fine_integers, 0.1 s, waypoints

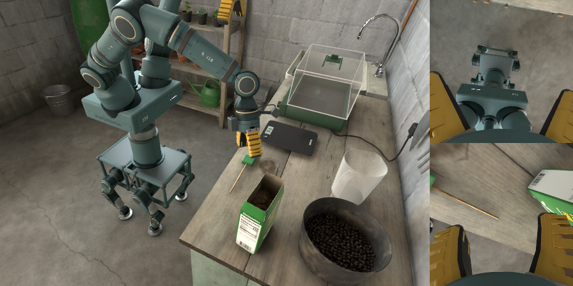R 692 -235 161, 25 -22 -94, 64 -69 33, 66. L 505 10 449, 0 0 -100, 0 -100 0, 87. Camera 835 -781 635, -33 70 -64, 89 45 3
69171,-23478,16085,26357,10466,2158,6555,50450,982,44887,-31413,-2,-3,8696

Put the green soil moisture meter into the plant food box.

67891,-18885,13609,24629,14035,119,6447,50474,973,44871,-31416,-2,-1,8702
